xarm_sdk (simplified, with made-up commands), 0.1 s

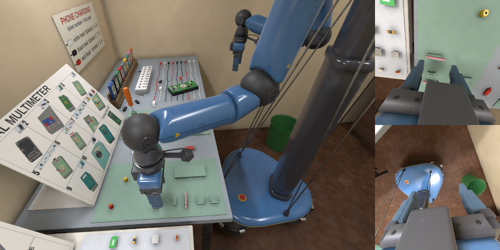R 266 -249 99, 0 0 -100, 0 -100 0, 94. L 340 541 46, 0 -1 -100, 37 -93 1, 60. Base. Camera 153 751 509, 30 -70 -65, -93 -36 -4
right.set_servo_cartesian([265.6, -249.3, 99.0, 179.7, 0.0, -0.1])
right.set_gripper_position(847)
left.set_servo_cartesian([340.5, 540.9, 46.4, 179.6, 0.2, 21.7])
left.set_gripper_position(541)
base.move(0.0, 0.0, 0.0)

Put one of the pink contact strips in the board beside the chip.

right.set_servo_cartesian([265.4, -250.0, 98.7, 179.7, 0.0, -0.1])
left.set_servo_cartesian([338.3, 548.8, 37.1, 180.1, 0.1, 21.4])
base.move(0.0, -0.1, 0.0)
